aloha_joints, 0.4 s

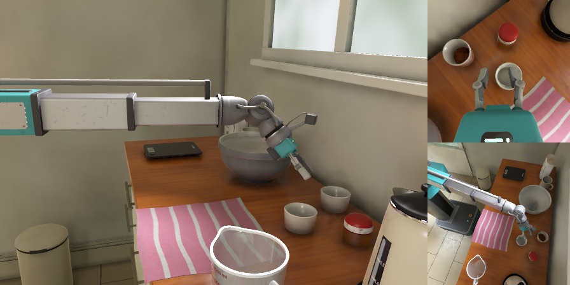R joints 10 183 183 -28 -55 -145, 981 -240 137, 51 -47 -72, -62 -78 8, 35. Torso joints 688. Camera 522 -933 446, 29 92 -28, 96 -29 2
[0.175, 0.183, 0.183, -0.482, -0.952, -2.528, 0.50, 0.688]

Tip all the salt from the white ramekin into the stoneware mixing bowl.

[0.176, 0.183, 0.183, -0.475, -0.958, -2.533, 0.50, 0.695]
